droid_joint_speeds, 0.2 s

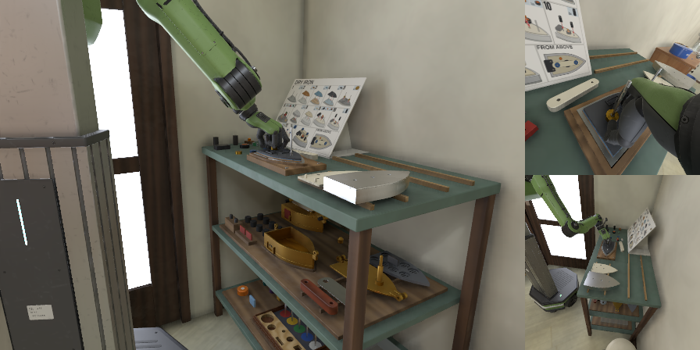R joints -11 41 102 -101 132, 337 -502 837, 24 -18 -95, -53 -85 3, 9, tips 16 29 107, 18 63 107, 7 44 66, -10 41 58. Torso joints 762. Base. Camera -768 -402 1050, 96 -5 -26, -6 -100 -1

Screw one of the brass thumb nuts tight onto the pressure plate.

[0.54, -0.23, -0.45, -0.70, 0.59, 0.94, -0.010, -0.029, 0.014, -0.003, 0.022, 0.009, 0.000, 0.000, 0.008, 0.000, 0.000, 0.000, 0.000, 0.000, 0.000, 0.00]
